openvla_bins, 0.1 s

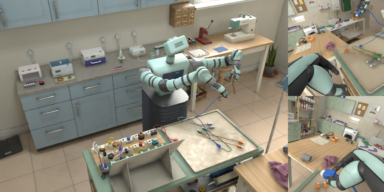R 506 0 1780, 50 62 61, 49 38 -78, 6, tips 14 27 104, 13 53 105, 6 38 53. L 650 -117 2109, -44 84 31, -40 -49 77, 16, tips 12 -20 105, 13 -59 105, 5 -37 62. Base. Camera 1320, -2 -84 -55

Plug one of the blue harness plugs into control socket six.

134 121 139 120 111 123 0 128 128 128 128 128 128 128 128 128 128 128 128 128 128 128 50 128 128 128 128 128 128 128 128 128 128 128 128
